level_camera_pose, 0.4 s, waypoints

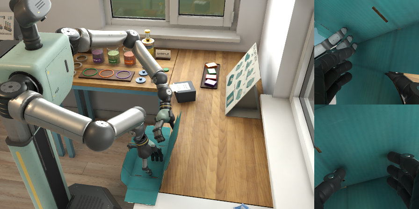R -51 1089 989, 28 96 -3, 36 -8 93, 66, tips 0 -43 145, 23 41 146, 0 40 147, -23 40 147. L 15 1037 1109, 1 60 -80, 87 39 31, 46, tips 0 33 145, 23 -31 147, 0 -31 146, -23 -31 146. Base. Camera 1913, -2 60 80, 100 3 0
R487772497528596497536492593066t500500500i500500500m500500500r500500500 L504759527501560420587539531046t500500500i500500500m500500500r500500500 B500500500

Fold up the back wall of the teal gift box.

R487776497529596495537494593063t500503501i500504503r500501500 L499764529516561422597504523042t500496499
